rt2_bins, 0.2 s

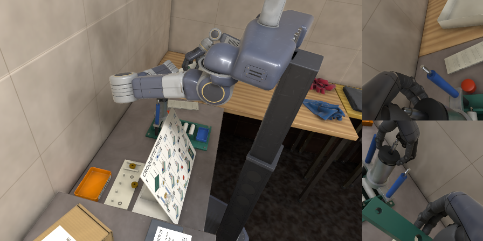R 422 -311 1078, 0 1 -100, 71 71 0, 25, tips 15 24 124, 24 64 126, 6 64 125, -10 43 56, -22 42 51. L 453 -80 1022, 1 2 -100, -75 67 1, 52, tips 16 -11 124, 23 -79 125, 6 -78 125, -10 -43 55, -22 -42 51. Base. Camera -123 825 1744, 34 -69 -63, -85 -52 10

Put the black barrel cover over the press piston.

0 128 128 128 128 128 128 228 128 128 128 128 128 128 128 128 128 128 128 128 128 128 128 128 128 126 128 128 128 155 128 128 128 128 128 128 128 128 128 128 128 128 128 128 128 128 128 128
